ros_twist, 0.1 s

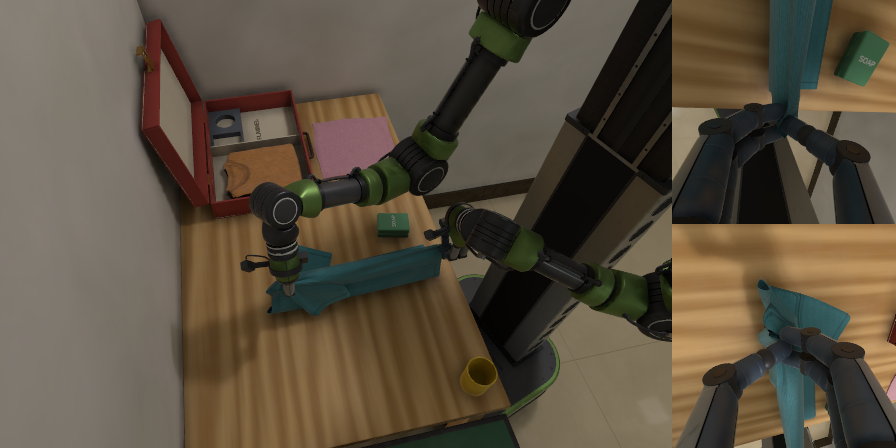R 589 -194 157, -5 -21 -98, -27 -94 21, 0, tips 0 -2 140, 12 5 145, -12 3 143. L 228 -90 157, -6 -21 -98, -27 -94 21, 0, tips 0 5 141, 12 -7 144, -12 -6 144. Base. Camera 756 299 1050, -30 -51 -80, -87 50 1

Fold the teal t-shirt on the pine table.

right_twist: {linear: {x: -0.012, y: -0.041, z: 0.028}, angular: {x: -0.13, y: 0.03, z: 0.01}}
right_gripper: {position: 0.000}
right_thumb: {thumb_x: 0.000, thumb_y: 0.000, thumb_z: 0.000}
right_index: {index_x: 0.000, index_y: 0.000, index_z: 0.000}
right_middle: {middle_x: 0.000, middle_y: 0.000, middle_z: 0.000}
left_twist: {linear: {x: -0.008, y: -0.037, z: 0.023}, angular: {x: -0.07, y: 0.00, z: 0.01}}
left_gripper: {position: 0.000}
left_thumb: {thumb_x: 0.000, thumb_y: 0.000, thumb_z: 0.000}
left_index: {index_x: 0.000, index_y: 0.000, index_z: 0.000}
left_middle: {middle_x: 0.000, middle_y: 0.000, middle_z: 0.000}
cmd_vel: {linear: {x: 0.000, y: 0.000}, angular: {z: 0.00}}
